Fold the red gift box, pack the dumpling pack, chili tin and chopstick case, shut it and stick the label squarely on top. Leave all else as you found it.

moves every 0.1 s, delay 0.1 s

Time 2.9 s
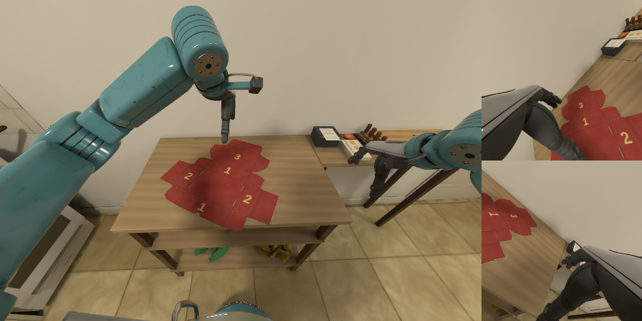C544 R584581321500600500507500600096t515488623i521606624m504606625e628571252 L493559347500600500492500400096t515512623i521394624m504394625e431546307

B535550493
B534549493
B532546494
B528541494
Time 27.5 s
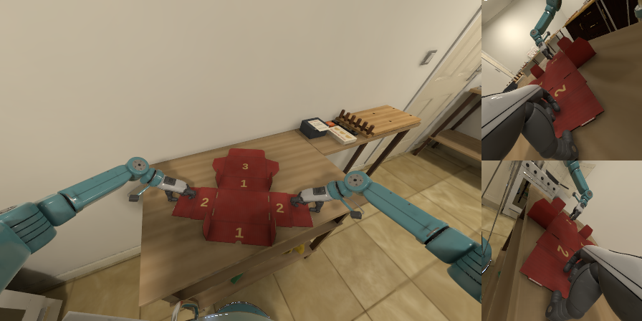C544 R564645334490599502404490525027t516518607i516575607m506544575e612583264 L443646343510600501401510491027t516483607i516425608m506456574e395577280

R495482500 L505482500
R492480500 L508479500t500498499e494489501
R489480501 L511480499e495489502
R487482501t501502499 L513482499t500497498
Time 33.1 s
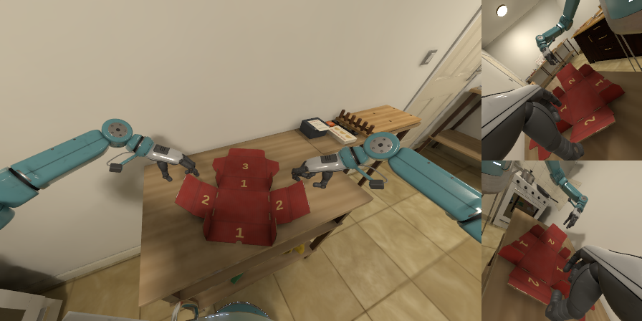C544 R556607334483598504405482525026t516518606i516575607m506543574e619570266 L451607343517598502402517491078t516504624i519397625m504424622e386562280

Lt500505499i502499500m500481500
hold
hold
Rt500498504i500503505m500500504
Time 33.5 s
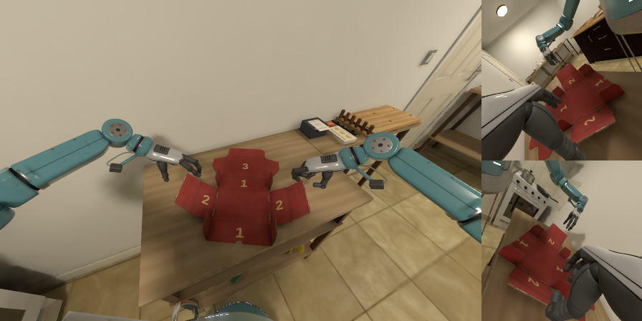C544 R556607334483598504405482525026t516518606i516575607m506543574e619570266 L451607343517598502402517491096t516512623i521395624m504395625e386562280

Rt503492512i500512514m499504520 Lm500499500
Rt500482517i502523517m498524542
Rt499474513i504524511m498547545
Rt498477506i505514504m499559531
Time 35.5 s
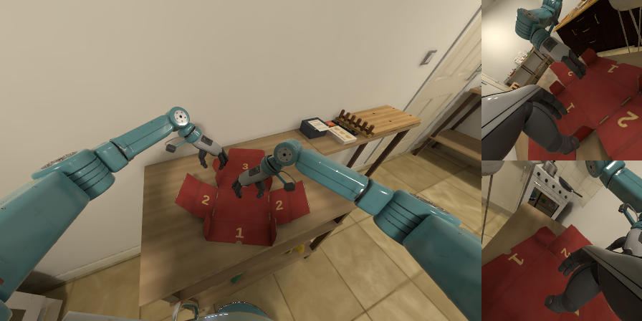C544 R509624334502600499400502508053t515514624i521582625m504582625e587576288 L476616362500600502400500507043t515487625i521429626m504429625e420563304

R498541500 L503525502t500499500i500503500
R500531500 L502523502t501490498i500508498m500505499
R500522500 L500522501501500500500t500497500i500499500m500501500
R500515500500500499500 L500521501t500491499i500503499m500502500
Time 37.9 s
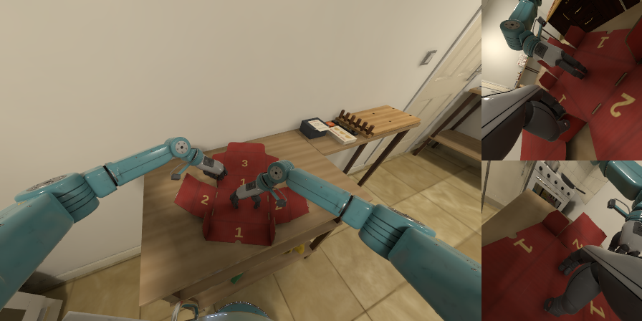C544 R507641334500600500400500507060t515510624i521584626m504585625e581584285 L477630360502595532400500507000t516457621i521445624m505444624e410572296

Rt501506500i499498500m500498500 L499503481509501499500t503478490i499517493m500507497
Rt501510500i500494500m499496500 L499505480
Rt501515498i500491499m499495499 L499509480m500508496
Rt501512499 L499512481t504476488m500506497
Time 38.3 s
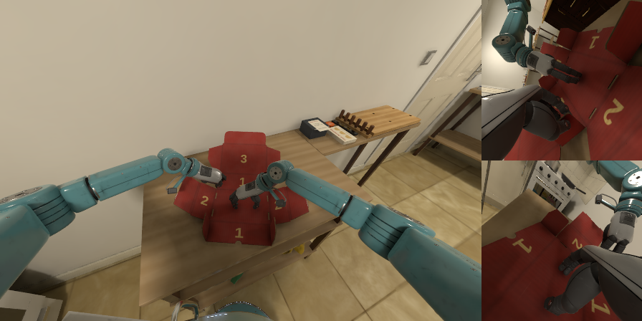C544 R507641334500600500400500507057t515513624i521585626m504584625e581584285 L476630354504590543400501507000t515458622i528446624m504446623e401573289

Rt500506500m500497500 L498516481
Rt500497501i499495500 L498519482i491517491m501505498
Rt500494501m500501501 L499522485
R504506500t500501500i499493500m500496500 L500523488t507476488i492519490
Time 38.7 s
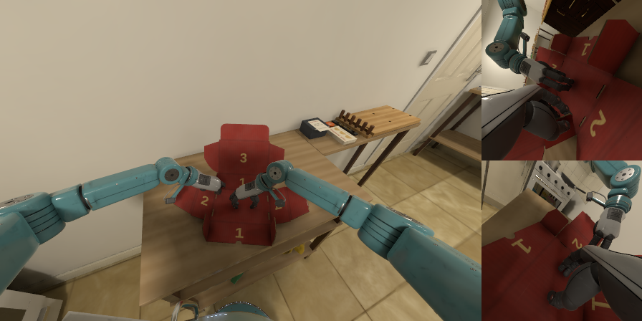C544 R507642334500600500400500508044t516522624i521583625m504581625e580584285 L476634348504590544400501507000t514457622i526445625m504446623e398575286

R504489500t500510498i499487499m500493499 L499517493
R505469499t501522494i499480497m500489498
R504453497502500499500t502527492i500480496m500488498e518480507
R506452492504500499500i500485497m500490499 L499506500
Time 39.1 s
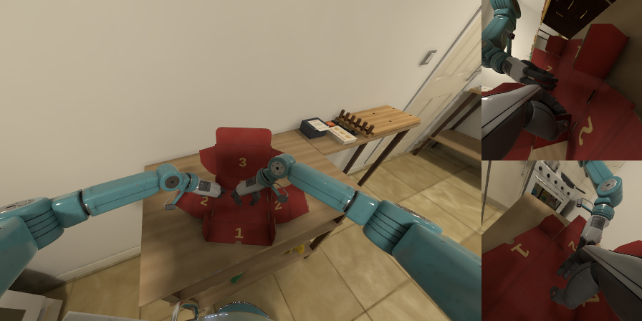C544 R508633334502600500400502508020t516535621i520567623m504572624e582582286 L476638345504590543400501507000t514457622i521444625m504445623e397576284

R514465481508500499500t499485505i501505503m500501502
R522479470513500500500m500502502
R527490464516500500500m500503502 Lt508477489m500506498
R527496462517499499500
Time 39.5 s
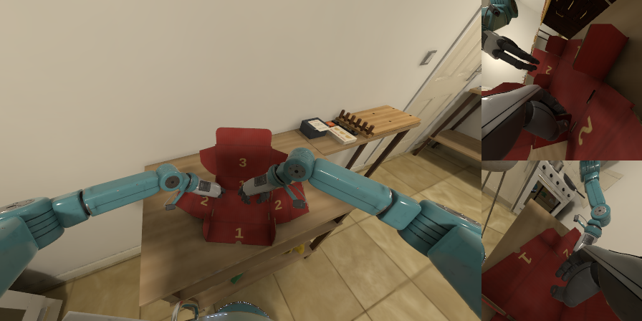C544 R515620325503599516400502508024t516529624i521567625m504569625e597577283 L476638345504590543400501508000t514457622i521444625m504445623e397576284

R526499462517499499500
R525501464516499500500
R521509475513500500500
R516519488510500499500
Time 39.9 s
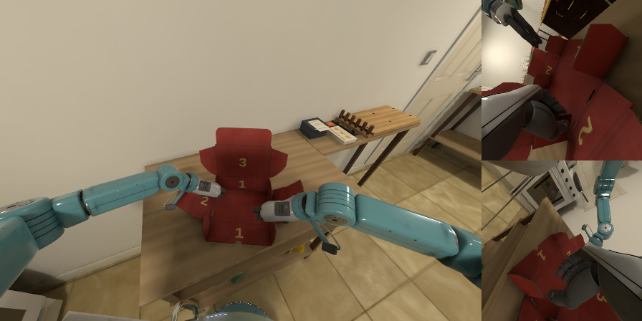C544 R527619310503591540400500508030t515524624i521569626m504570625e614578267 L476638345504590543400501508000t514457622i521444625m504445624e397576284

R510525501506499499500
R504526509 Lt509478489
R501518509500500500500
R500507504
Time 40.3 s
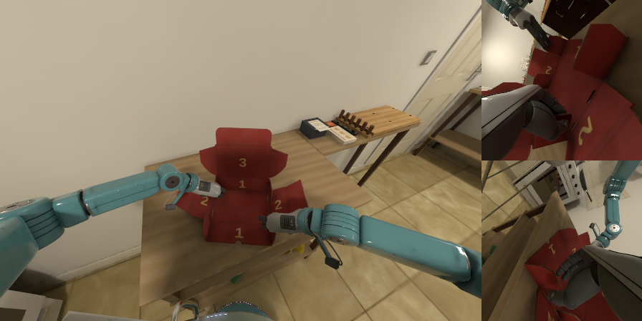C544 R530629311504588547400500507030t515524624i521569626m504570625e618581259 L476638345504590543400501508000t515457622i521444625m504445624e398576284

hold
Rt500503500i500497500m500498500
Rt500505500i500494500m500495500
Rt500505500m500495500
Rt500505500i500494500m500495500
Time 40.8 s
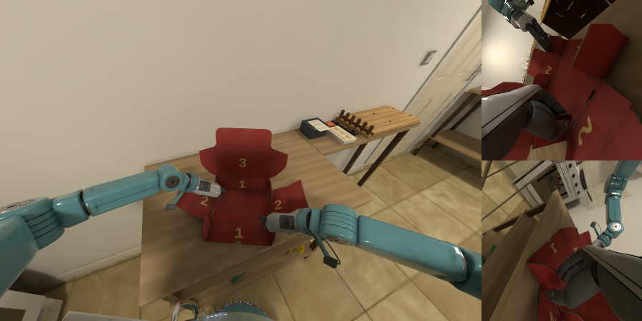C544 R531630311504588547400500508026t515526624i521567626m504568625e618581259 L476638345504590543400501508000t515457622i521444625m504445624e398577284

Rt500504500i500494500m500495500
Rt500504500i500494500m500495500
Rt500504500i500494500m500495500
R500500501t499504500i500494500m500495500
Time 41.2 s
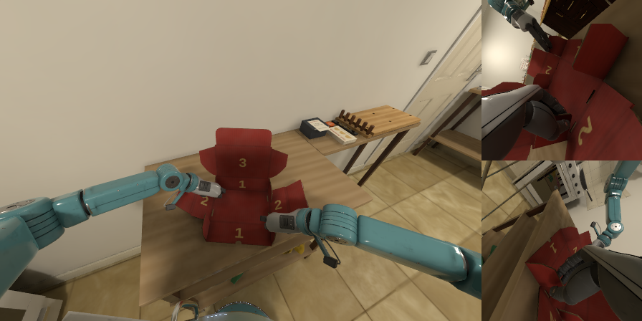C544 R531630311504588547400500508014t516532624i521559626m504561626e618581259 L476638345504590543400501508000t515457622i521444625m504445624e398577284

Rt499504500i500494500m500494500
Rt500505500i500494500m500494500 Lt509478489i499522489m500505498
Rt500505500m500494500
Rt500502500m500498500
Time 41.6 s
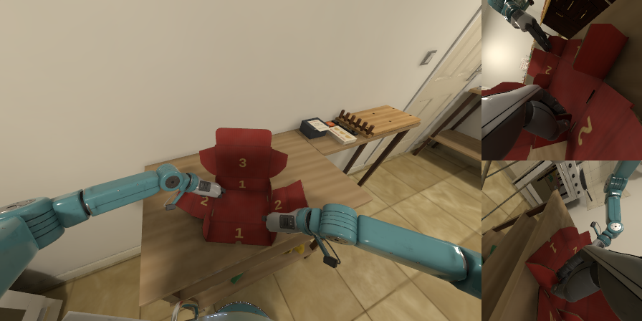C544 R531629311504588547400500508003t515536625i522553626m504555626e618581259 L476638345504590543400501508000t515457622i521444625m504445624e398577284

Rt501510496i499491496m500497498
Rt503522490i498485493m501495496
R500501501499500500500t504531484i497480489m501492494
R500500504493500500500t504531485i498481490m501494496
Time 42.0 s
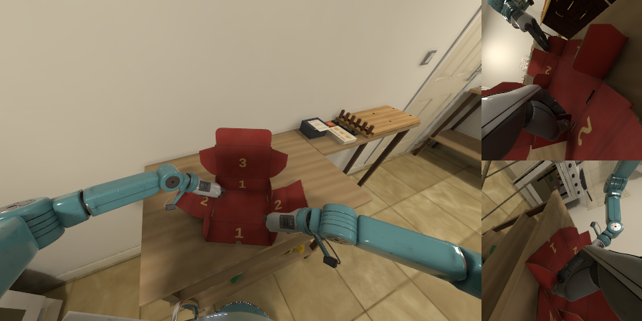C544 R531629312504588547400500508000t515537624i521550625m504551624e618581259 L476638345504590543400501508000t516457622i519445625m504445624e398577284

R501500508486500501500t504531485i498480490m500493497
R501501511483500501500t504530486
R502501511482500501500
R502503512482500501500
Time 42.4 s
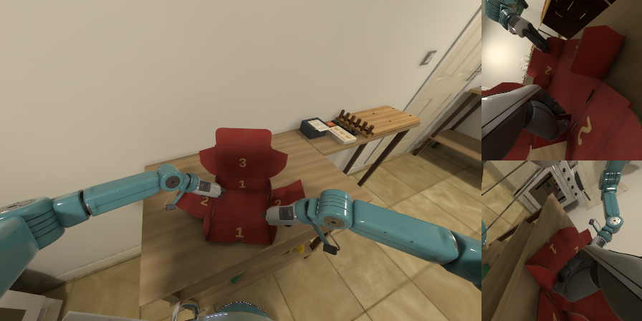C544 R530629314502595532400500508000t515538624i521550625m504550623e616578265 L476638345504590543400501508000t516457622i519445625m504445624e398577284

R502504512482500501500
R502504512482500501500
R502505513482500501500
R502506516483501501500
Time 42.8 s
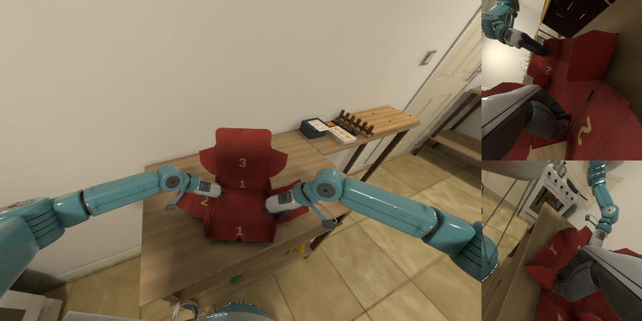C544 R531629317500600506400500507000t515538624i520550625m504550623e611576272 L476638345504590543400501508000t516457622i519445625m504445624e398577284

R502508517485501500500
R502510517491500500500
R503512516
R503514515 Lt507478490m501504499
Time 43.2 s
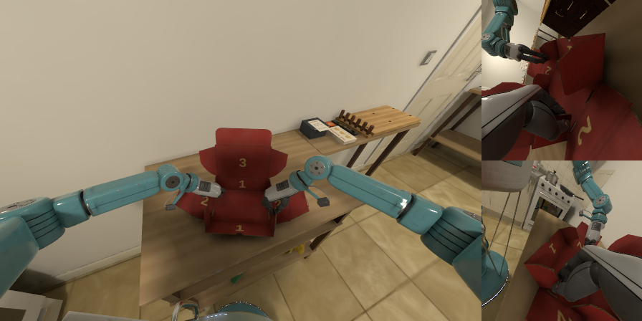C544 R531630323498599486400499508000t515538624i520550625m504550624e604576279 L476638345504590543400501508000t516457622i519445625m504445624e398577284

R503516514
R502519512
R503520510
R503521508
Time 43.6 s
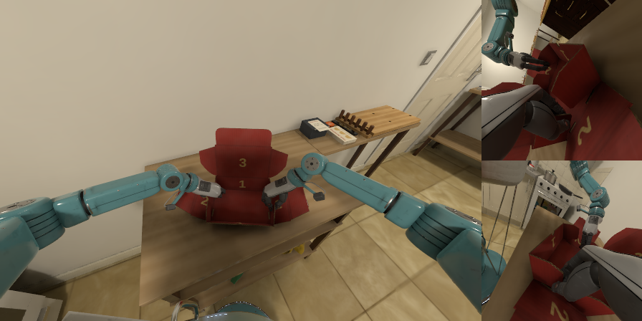C544 R531634329498599486400499508000t515539624i521550626m504551625e599577281 L476638345504590543400501508000t515457622i519445625m504445624e398577284

R502522505
R501517502
Rt503529486
R502507498
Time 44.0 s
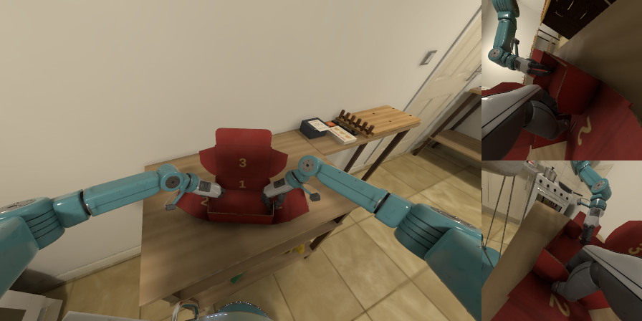C544 R532639332498599486400499508000t515539624i520550626m504550625e596579282 L476638345504590543400501508000t515457622i519445625m505445624e398577284

hold
hold
hold
Lt508471483i500527484m500508496
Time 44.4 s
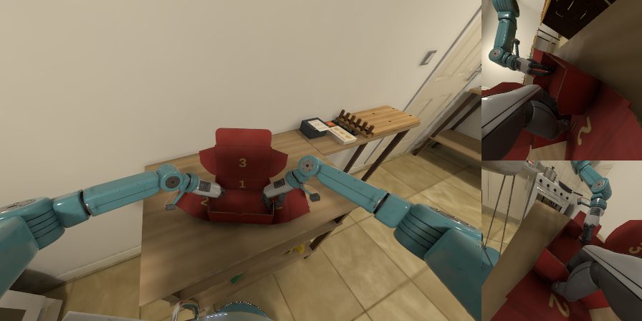C544 R532640332498599486400499508000t515539624i520551626m504550624e596579282 L476638345504590543400501508000t515457622i519445625m505445624e398577284

L499505501500499501500t509469481i500528483
L499508499505498502500t509467481i500530483m500509496
L500511496510497502500t508468481i498530482
Rt502529486m501492495 L499512494514496503500
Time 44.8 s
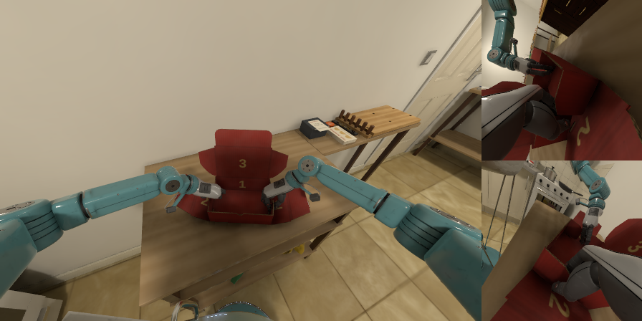C544 R532640332498599486400499508000t515539624i520551626m504550624e596579282 L476639344502588548400499506000t516457622i521445625m504446624e397577283

L499512495517496503500
L499510495518496503500
L499509496517497503500
L499508497510498502500
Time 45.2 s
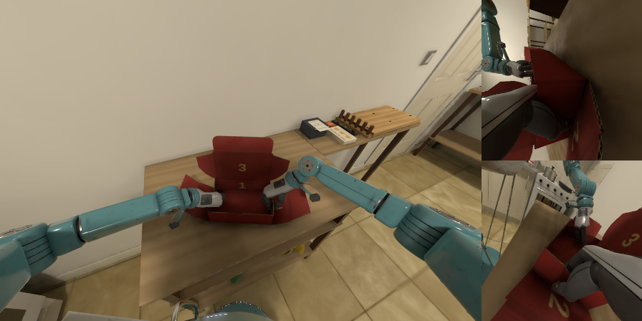C544 R532640332498599486400499508000t515539624i520551626m504550624e596579282 L476641343497573569400496500000t516457622i521446624m504446625e396585274

L498507499
L498507499500499502500
hold
hold
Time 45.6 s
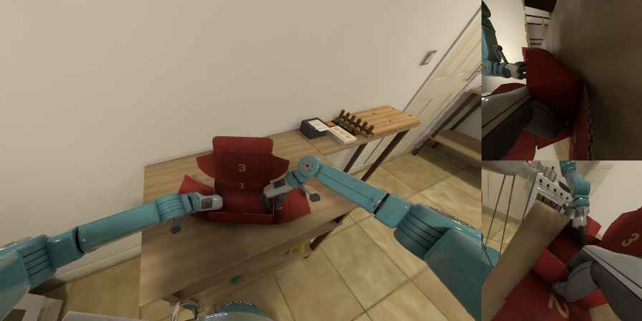C544 R532640332498599486400499508000t515539624i520551626m504550624e596579282 L476641343496568573400495499000t516457622i521446624m504446625e396589270

L498507499501500501500
L498508499503500501500
L498508499505499501500
L498509499505499501500
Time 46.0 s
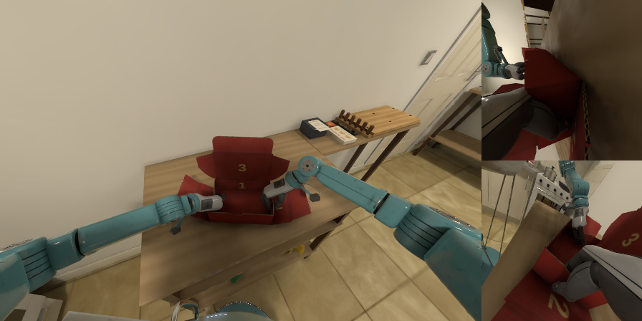C544 R532640332498599486400499508000t515539624i520551626m504550624e596579282 L476641343496566575400496499000t516457622i521446624m504446625e396589269

hold
L497509499503500502500t505465479i498524487m501512493
hold
Rt501529487 L498509499
